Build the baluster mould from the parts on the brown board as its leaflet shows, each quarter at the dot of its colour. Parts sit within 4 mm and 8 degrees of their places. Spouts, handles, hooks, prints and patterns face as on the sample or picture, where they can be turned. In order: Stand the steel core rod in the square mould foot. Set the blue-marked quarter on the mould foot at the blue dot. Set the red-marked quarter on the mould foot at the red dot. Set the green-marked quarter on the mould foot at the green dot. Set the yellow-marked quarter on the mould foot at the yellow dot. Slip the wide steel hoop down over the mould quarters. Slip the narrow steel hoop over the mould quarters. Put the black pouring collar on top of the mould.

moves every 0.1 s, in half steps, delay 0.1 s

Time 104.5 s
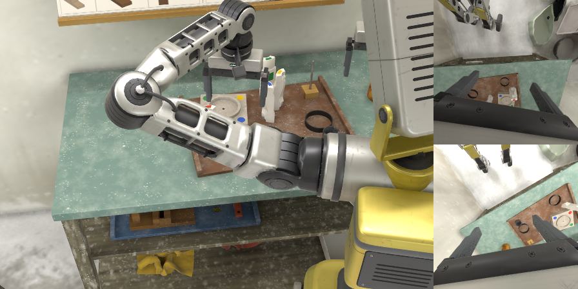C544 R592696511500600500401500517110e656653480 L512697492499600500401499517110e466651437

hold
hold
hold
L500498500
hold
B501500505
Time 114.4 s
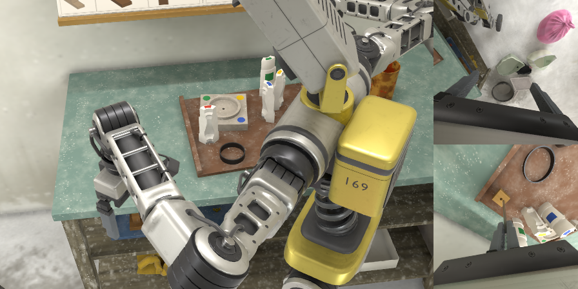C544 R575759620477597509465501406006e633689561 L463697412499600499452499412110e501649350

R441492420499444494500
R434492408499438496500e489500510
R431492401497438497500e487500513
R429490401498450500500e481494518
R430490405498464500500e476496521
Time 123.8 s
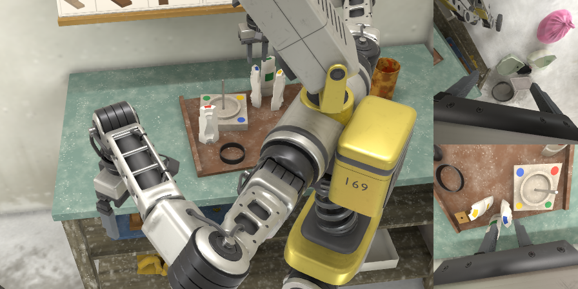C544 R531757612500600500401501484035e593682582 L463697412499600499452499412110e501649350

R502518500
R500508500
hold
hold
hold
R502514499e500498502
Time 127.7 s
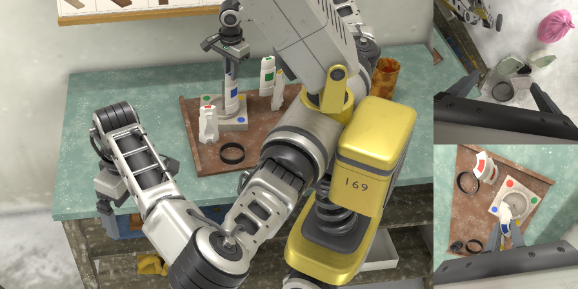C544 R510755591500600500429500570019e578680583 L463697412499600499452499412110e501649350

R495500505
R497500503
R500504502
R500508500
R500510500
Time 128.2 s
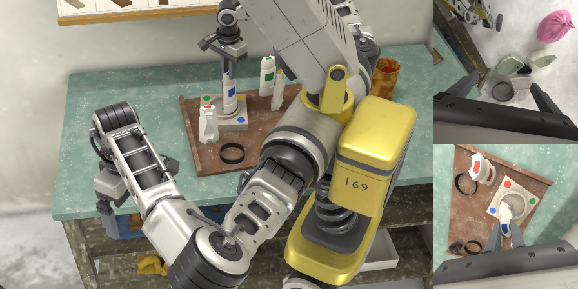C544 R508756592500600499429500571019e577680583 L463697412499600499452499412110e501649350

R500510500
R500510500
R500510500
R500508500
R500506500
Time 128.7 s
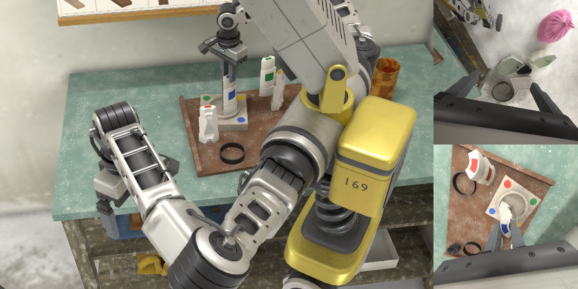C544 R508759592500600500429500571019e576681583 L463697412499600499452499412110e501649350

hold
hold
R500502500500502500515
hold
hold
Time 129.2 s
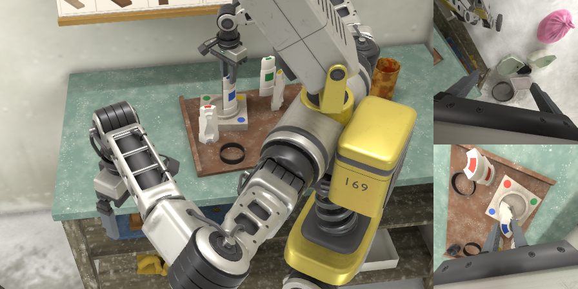C544 R508760592500600500430500571034e576682583 L463697412499600499452499412110e501649350

hold
R500496500
R500480500
R500464498500496500500e506482499
R498460493500482500500
R493466488500466500500
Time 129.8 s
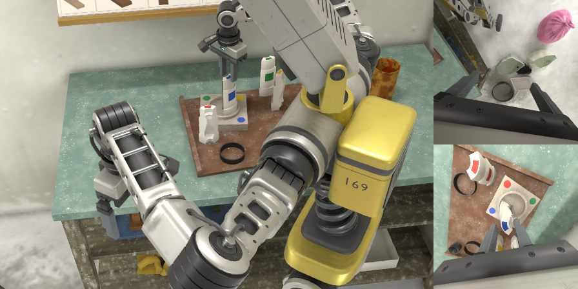C544 R508756592500600500429500570034e577680583 L463697412499600499452499412110e501649350

R487482478500446500500
R482496471500428500500
R481502467500420500500
R478502462500418500500e474498498
R475504457500422500500e470496497
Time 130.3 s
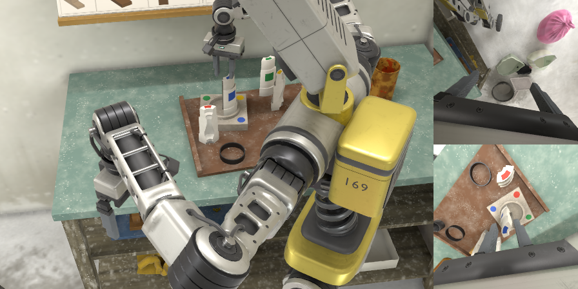C544 R505751586500600500403500523034e574679583 L463697412499600499452499412110e501649350

R474504455500428500500e468498496
R477504458500426500500e474498496
R480504464500422500500e474500496
R482502471500420500500e479498495
R484500473500418500500
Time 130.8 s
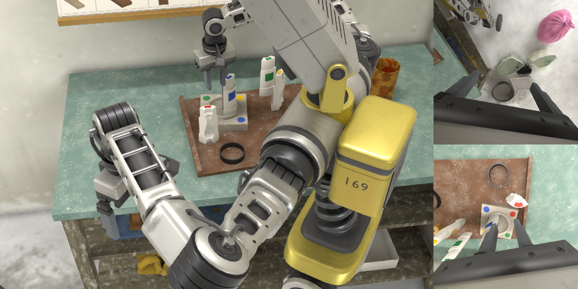C544 R498752575500600500412501452034e567678582 L463697412499600499452499412110e501649350

R487500476500416500500
R489500479500418500500
R489504479500418500500
R488506481500420500500e484498496
R489516485500430500500
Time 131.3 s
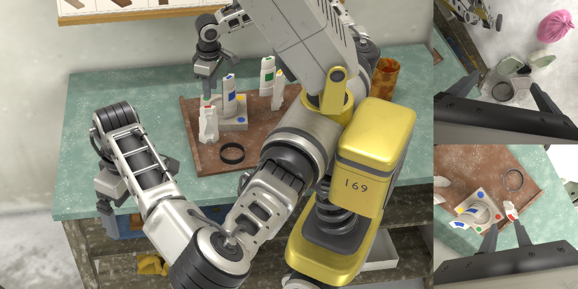C544 R494753568500600501472501404034e563679581 L463697412499600499452499412110e501649351

R493526488500444500500
R498532493500466500500
R499528498500486500500
R500518500
R500508500
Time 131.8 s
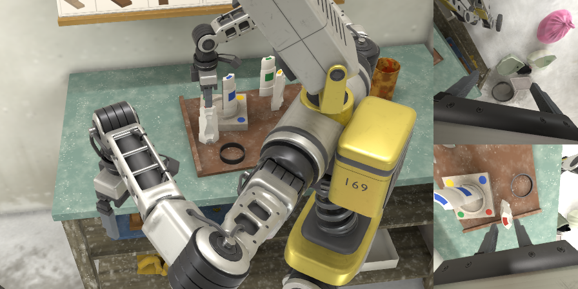C544 R493760566500600500515500401034e559681581 L463697412499600499452499412110e501649350

hold
hold
hold
R500512500
R500524500498500500500
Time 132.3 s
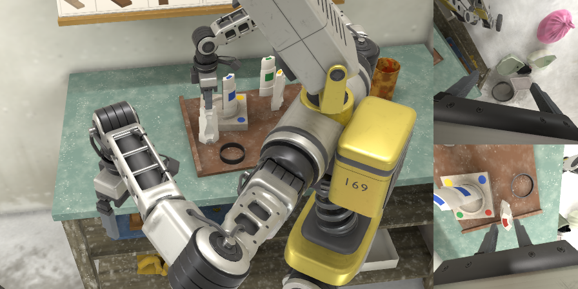C544 R493761566500600501515501401034e559682581 L463697412499600499452499412110e501649350

R500530500
R500524500
R500516500
R500506500500500502478
hold
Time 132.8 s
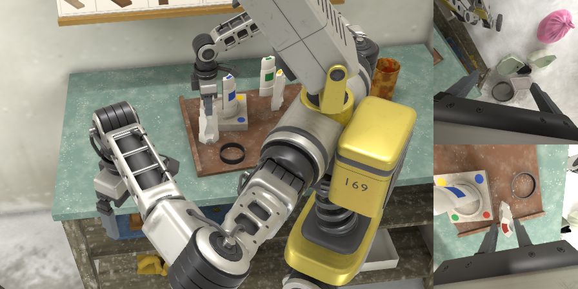C544 R493767565500600500515500401020e558685580 L463697412499600499452499412110e501649350

hold
hold
R500498500
R500484500500500500490
R500468502500496500500
R500456508500476500500e508476502
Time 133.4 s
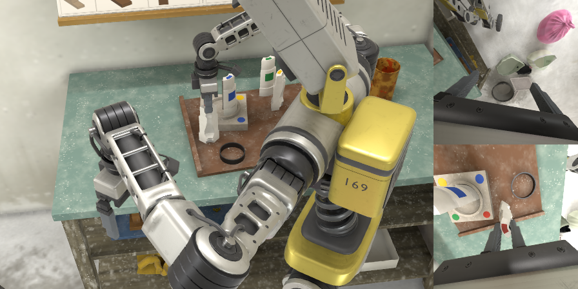C544 R493764566500600500515500401019e559684580 L463697412499600499452499412110e501649350

R503452515500456500500
R503462521500438500500
R506476526500426500500
R504482528500422500500
R504484528502422500500e506494501
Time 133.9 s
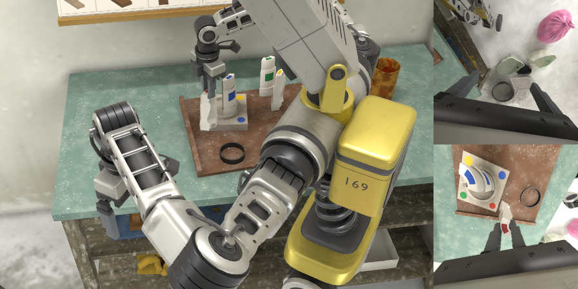C544 R494755571500600499563499422019e562680581 L463697412499600499452499412110e501649350

R506484528502420500500e508492502
R506484528500420500500e508496502
R507488530500420500500e508496502
R507490532500422500500
R506492534500422500500
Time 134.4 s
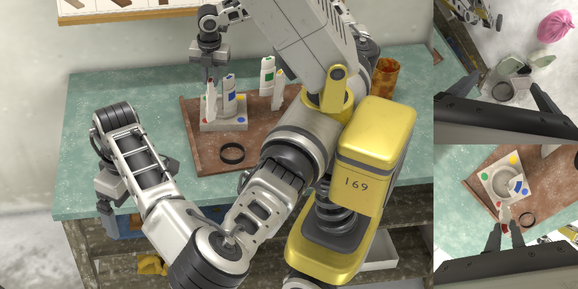C544 R495751579500600500599500486019e565679582 L463697412499600499452499412110e501649350

R506494534500420500500
R507494532502420500500
R507496530502422500500e504496501
R504504528500434500500
R503512521500448500500
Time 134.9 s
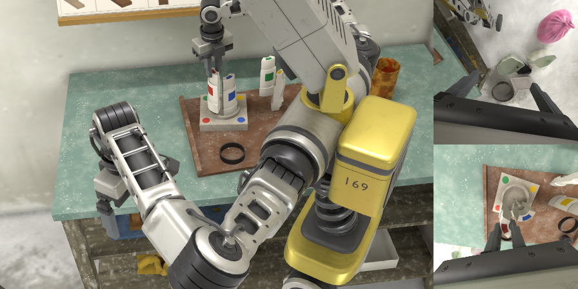C544 R497750588500600500583500556019e567679582 L463697412499600499452499412110e501649350

R504522511500470500500
R503524505500488500500
R500516502500496500500
R498508500
hold
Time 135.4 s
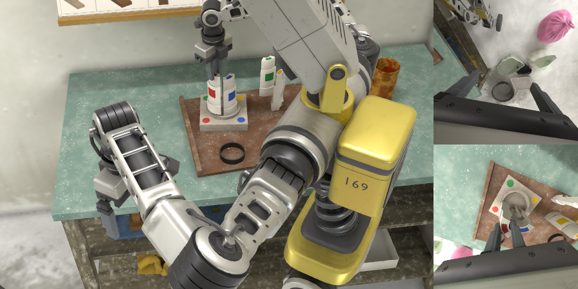C544 R497755590500600500570500571019e567681582 L463697412499600499452499412110e501649350

hold
hold
R505500503
R508502508500498502500
R508502508
R506500508498498500500
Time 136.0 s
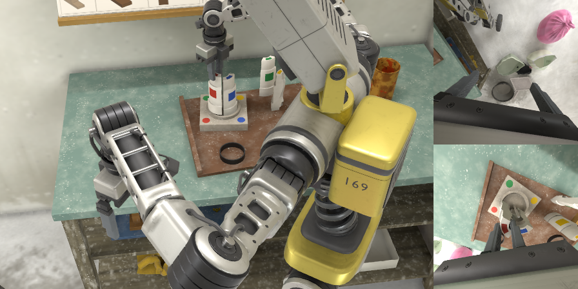C544 R499755591500600500570500572019e568682583 L463697412499600499452499412110e501649350

R505500505
hold
R502504500
R500508500
R500510500
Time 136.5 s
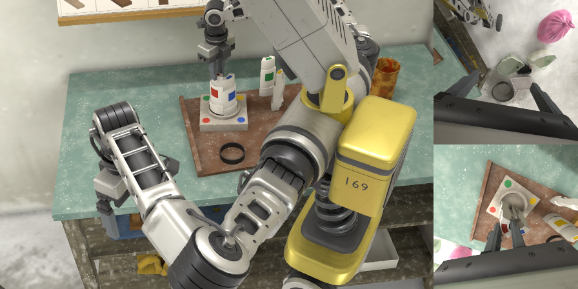C544 R500757592500600499569501572019e568682583 L463697412499600499452499412110e501649350

R500510500
R500510500
R500510500
R500508500
R500506500
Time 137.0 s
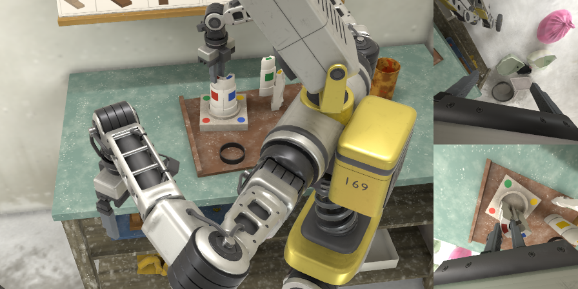C544 R500759592500600499569501572019e568683583 L463697412499600499452499412110e501649350

hold
hold
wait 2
R500502500500500500515
hold
hold
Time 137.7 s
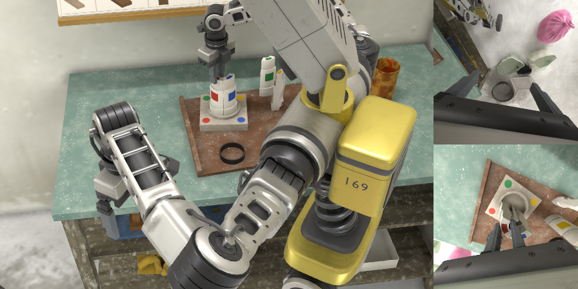C544 R499760592500600499569501572033e568684583 L463697412499600499452499412110e501649350

hold
R500490500
R500472500
R504456501500506500500
R509448504502518500500
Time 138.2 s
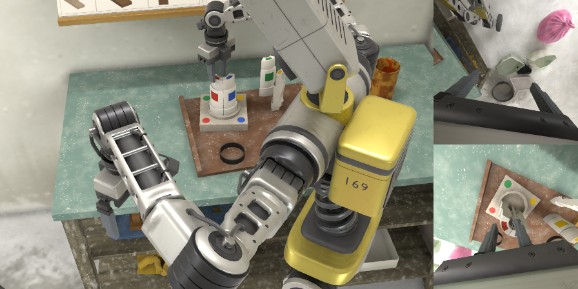C544 R500754592500600499571501571034e569682583 L463697412499600499452499412110e501649350

R520456511504536499500e518476502
R533478518507556496500
R540498524509572496500
R543514525511578498500
R547522526513580499500
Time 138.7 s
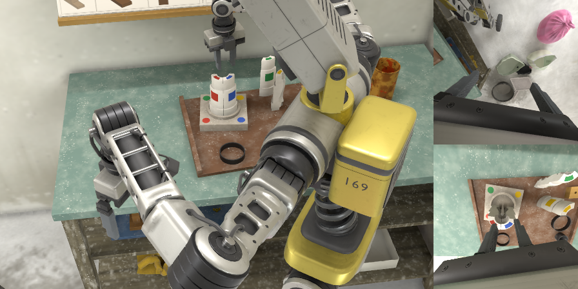C544 R507749597503600505595496531034e575679583 L463697412499600499452499412110e501649350

R549526526512580501500
R555530529514580501500
R562534533514578503500e535506498
R567534539514572503500e542504498
R569528545513564505500e544506496
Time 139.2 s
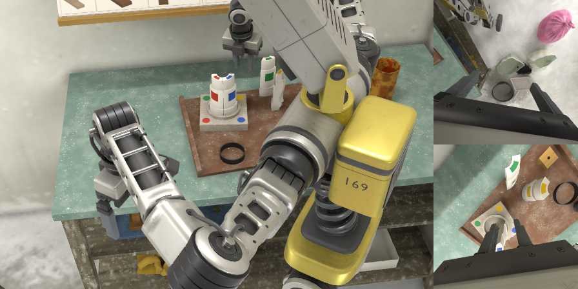C544 R523757605508599513591498458034e584681583 L463697412499600499452499412110e501649350

R568520553513560505500
R563504564515564506500
R550492565515560508500
R538488556511550507500
R523492542507534504500
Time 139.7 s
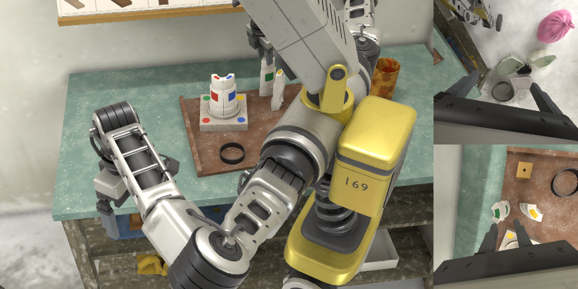C544 R539759620512597520553511416034e595683582 L463697412499600499452499412110e501649350

R511498531506518501500
R501502521
R498504510
R500504502
hold
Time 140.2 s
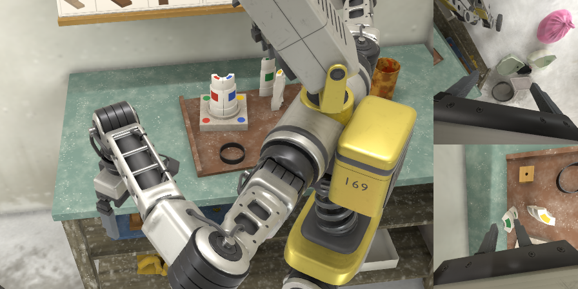C544 R541759627513597522542514410034e594683582 L463697412499600499452499412110e501649350

hold
hold
R498512500498500500500
R498526500
R498530500
R500524500
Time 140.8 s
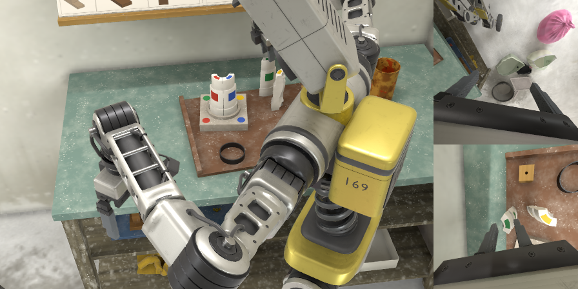C544 R541762626514597521542513410034e593684582 L463697412499600499452499412110e501649350

R500514498
R500506500500500500478
hold
hold
hold
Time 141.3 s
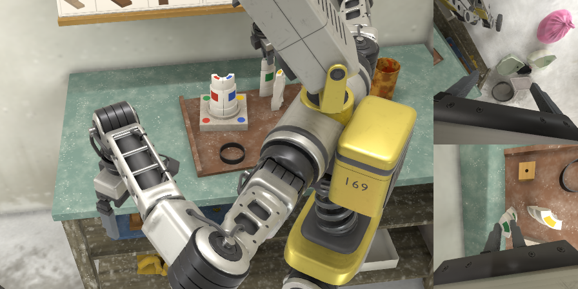C544 R541766626514597521542513410020e592685583 L463697412499600499452499412110e501649350

R500500500
R500490500500502502500
R499478496500506502490
R493470478501518506500
R486470456500532510500
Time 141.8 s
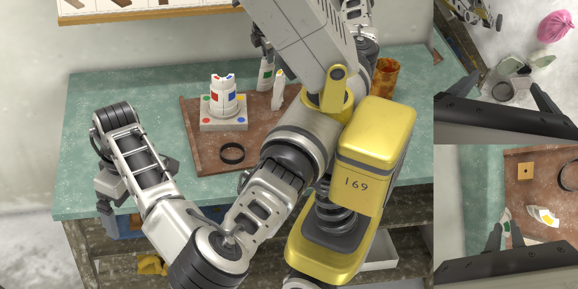C544 R541763626513597520540513409019e593684582 L463697412499600499452499412110e501649350

R477466433499548514500
R465460422498560516500
R450456433497558514500e485486501
R435458452497548512500e462482505
R420462481498536508500
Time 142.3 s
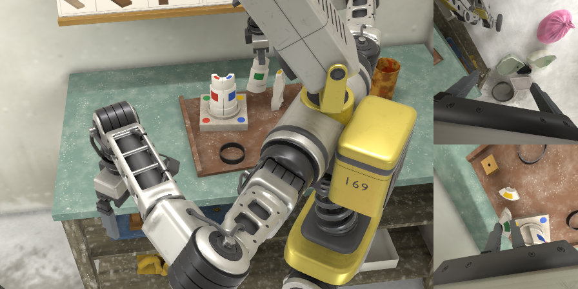C544 R533753609509599514495515401019e595682582 L464697412499600499452499412110e501649350

R417466505499530506500
R423476511496544509500
R437488506495562513500
R451494501495574513500
R462498497493578513500e474500498
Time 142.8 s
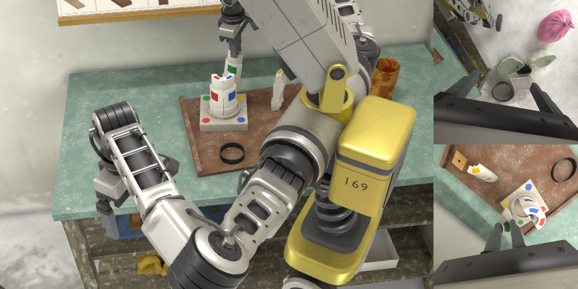C544 R513746608505600508453509412019e578680583 L463697412499600499452499412110e501649350

R470500495491580512500e480498499
R473502494491580510500e486502499
R477504492490580506500e484502498
R478504491486580505500e486504499
R480502491486580505500e490504500
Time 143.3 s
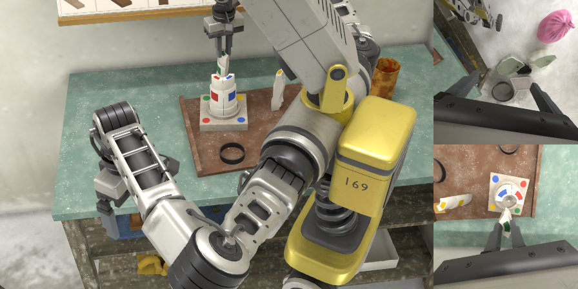C544 R504747607498600498405498468019e572680583 L463697412499600499452499412110e501649350

R482504490485580503500e490504500
R484506490484580500500e490506500
R484508490484578498500e494506499
R486512490484572498500e494504499
R488518491486562497500
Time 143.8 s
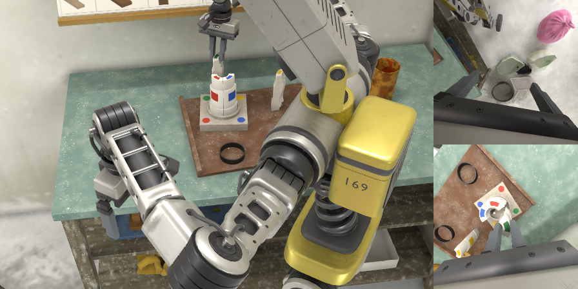C544 R499748604491599487410497543019e569681583 L463697412499600499452499412110e501649350

R493520496490540498500
R497522497496518499500
R500516500
R500506500
R500500500500500500500
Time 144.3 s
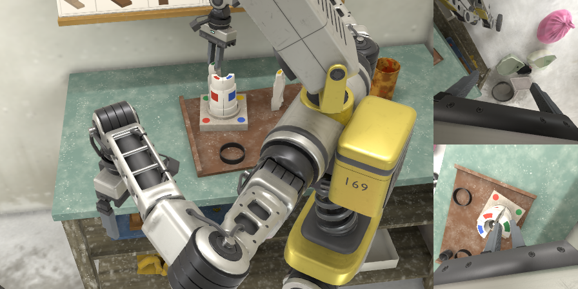C544 R497754603488598483428503569019e568684583 L463697412499600499452499412110e501649350

hold
R500500500
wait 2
R503498497502500500500
R506500493505498503500
R508500494505498505500
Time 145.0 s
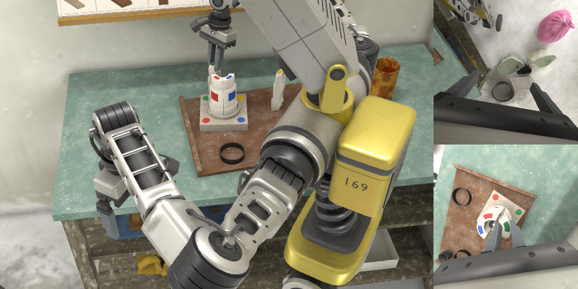C544 R497754602487598485428501569019e570683583 L463697412499600499452499412110e501649350

R508498494505498505500
R506498493505498503500
R505500495
R503500497502500500500
R502500499
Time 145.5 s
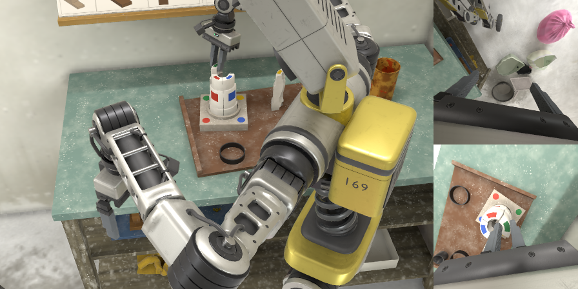C544 R499754601484598489427496568019e573683583 L463697412499600499452499412110e501649350

R502504499
R500508500
R500512500
R500512500
R500512500
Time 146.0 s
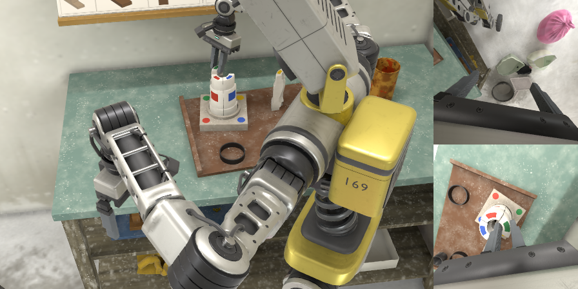C544 R499756601484598489427496568019e574684583 L463697412499600499452499412110e501649350

R500512500
R500510500
R500506500
hold
hold
R500502500500500500515
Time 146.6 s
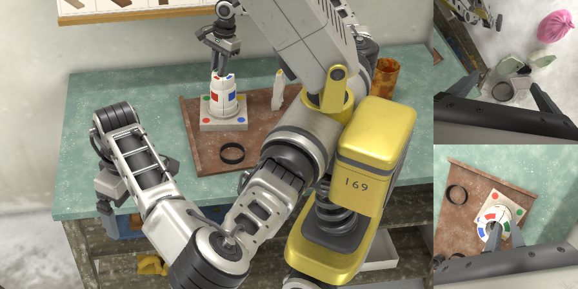C544 R499758601484598489427496568019e573685583 L463697412499600499452499412110e501649350

hold
hold
hold
R500496500
R500480500
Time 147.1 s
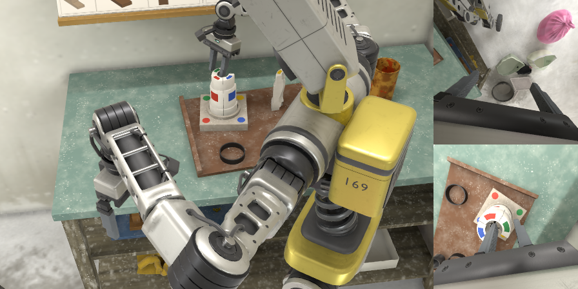C544 R499759601484598489427496568034e573685583 L463697412499600499452499412110e501649350

R502464500502496500500
R510462500506476501500
R518468500507456504500
R527484500511436505500
R534498502514422503500e529496499
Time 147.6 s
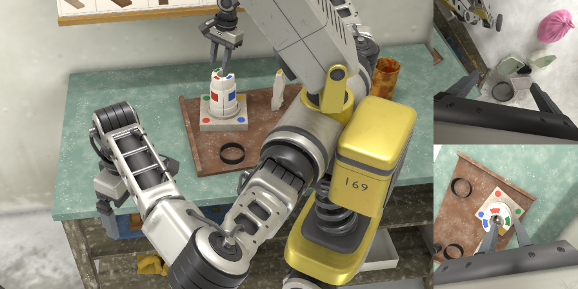C544 R501751601484598490416492554034e577682584 L463697412499600499452499412110e501649350

R539506501514416503500e529496499
R539506499514414503500e531498499
R541508500514414503500e533502500
R543508502512414503500
R549510501512414503500
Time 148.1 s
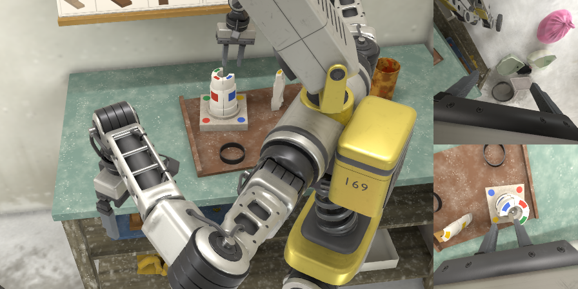C544 R512752601488599492403486479034e585682583 L463697412499600499452499412110e501649350

R553510502512416501500
R561510502510420500500
R566510501508424500500
R562510500508420500500
R553510500508416500500
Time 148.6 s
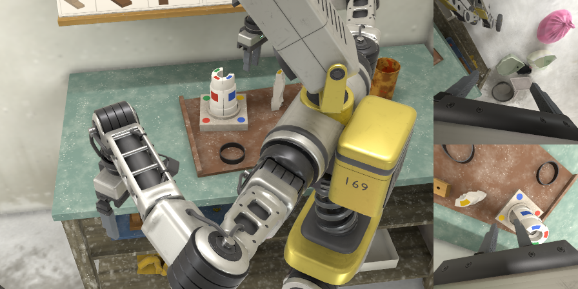C544 R527754601492600494446491416034e598683581 L463697412499600499452499412110e501649350

R547508501508414500500
R543508502507414498500
R539508501507414498500
R537508501507414498500
R536506503505414497500
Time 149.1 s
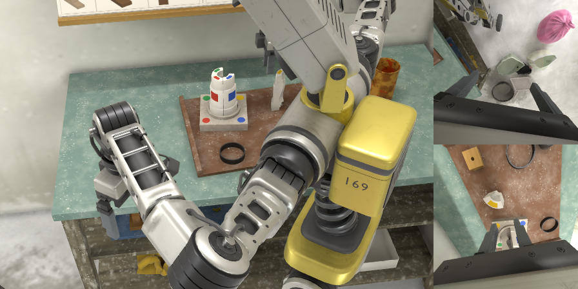C544 R540757601496600497524498403034e608684578 L463697412499600499452499412110e501649350

R536506504505414497500
R530508511503424497500
R524510520502438499500
R512510526502462499500
R502508525500484498500
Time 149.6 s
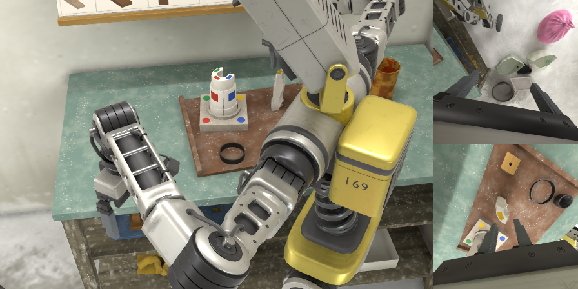C544 R549759604500600499583500444034e612684576 L463697412499600499452499412110e501649350

R498506516500494500500
R499506504
hold
hold
hold
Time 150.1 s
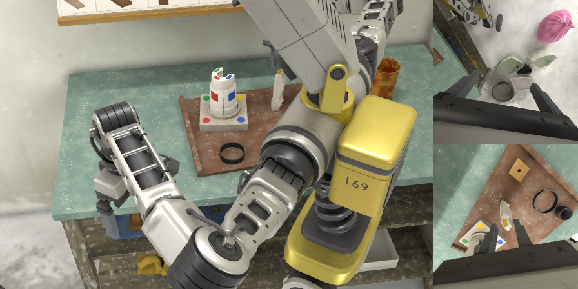C544 R549761607500600500587500451034e611684577 L463697412499600499452499412110e501649350

R500512500
R500524500500502500500
R500528500
R500524500
R500514502
